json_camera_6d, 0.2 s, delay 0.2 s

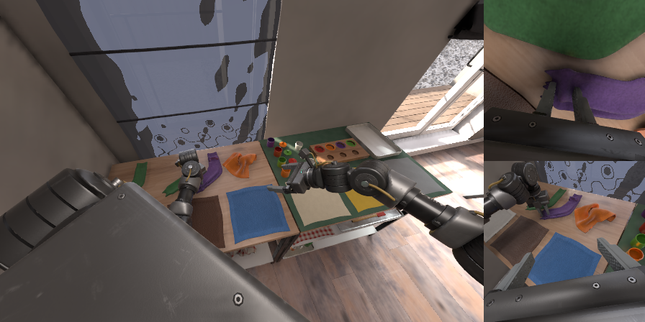R 138 61 652, -65 7 76, 57 -62 54, 110. L -228 125 905, 0 66 75, 63 -59 51, 29. Base. Head 34 49. Camera 1500, 0 -66 -75
{"right": {"position": [0.138, 0.061, 0.652], "rotation": [-0.508, -0.781, -0.363, 0.565, -0.620, 0.544], "gripper": 0.110}, "left": {"position": [-0.228, 0.125, 0.905], "rotation": [-0.777, -0.474, 0.415, 0.630, -0.585, 0.511], "gripper": 0.029}, "base": [0.000, 0.000, 0.000], "head": [0.599, 0.851]}

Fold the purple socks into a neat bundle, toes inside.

{"right": {"position": [0.138, 0.061, 0.653], "rotation": [-0.508, -0.781, -0.363, 0.565, -0.620, 0.544], "gripper": 0.110}, "left": {"position": [-0.228, 0.125, 0.906], "rotation": [-0.777, -0.473, 0.416, 0.630, -0.584, 0.512], "gripper": 0.025}, "base": [0.000, 0.000, 0.000], "head": [0.597, 0.851]}
